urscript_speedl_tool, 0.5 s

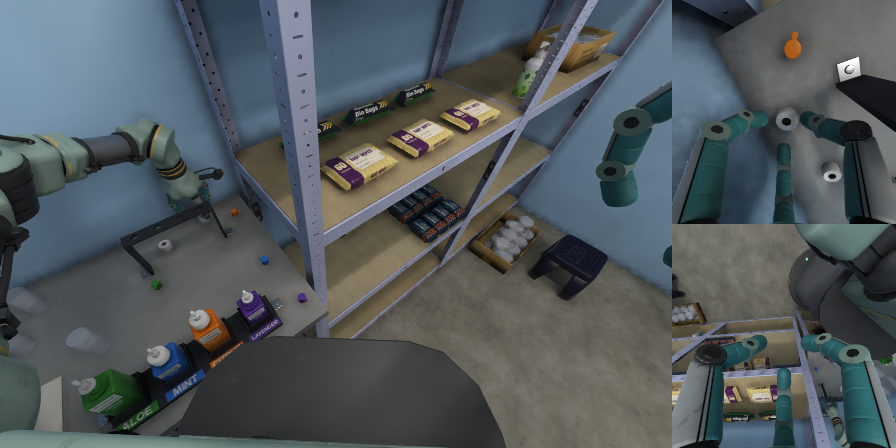R 227 129 117, 0 100 0, -100 0 -5, 45, tips 0 -31 147, 26 15 146, -26 15 146. L -389 549 527, -1 99 12, 73 9 -68, 43, tips 0 29 147, 25 -15 147, -25 -15 147. Base. Camera 1444, 0 76 65, 100 0 0

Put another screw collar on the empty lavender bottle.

speedl(in_tool([0.000, 0.000, 0.000, 0.00, 0.00, 0.00]), a=5) # right
rq_move(174) # right
set_thumb([0.000, 0.000, 0.000]) # right
set_index([0.000, 0.000, 0.000]) # right
set_middle([0.000, 0.000, 0.000]) # right
speedl(in_tool([-0.005, 0.006, 0.051, 0.00, 0.00, 0.00]), a=5) # left
rq_move(186) # left
set_thumb([0.000, -0.004, -0.001]) # left
set_index([-0.006, 0.003, -0.002]) # left
set_middle([0.005, 0.003, -0.001]) # left
set_base([0.000, 0.000, 0.000])
